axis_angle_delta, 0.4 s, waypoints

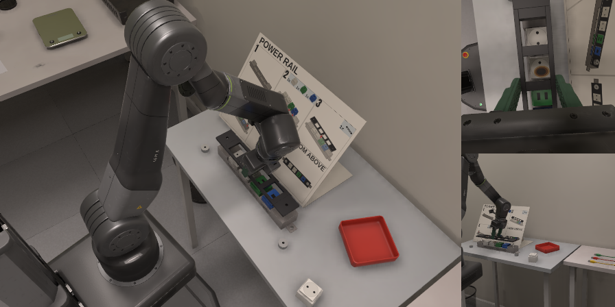R 443 -58 90, 6 34 -94, 99 -16 0, 53. Camera -56 -481 1005, 42 44 -80, 72 -69 0

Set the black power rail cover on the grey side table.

position: -7.0 1.1 -1.5; rotation: 0.43 0.26 0.86 0.2; gripper: 4.3
